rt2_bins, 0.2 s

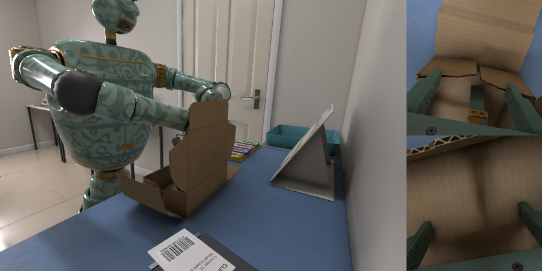R 486 -4 15, 1 0 -100, -4 100 0, 109. L 469 102 82, -1 0 -100, 100 4 -1, 82. Base. Camera 841 -467 328, -55 80 -24, 82 57 2

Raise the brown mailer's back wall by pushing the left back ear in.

0 128 128 128 128 128 128 0 131 128 128 129 126 128 93 128 128 128
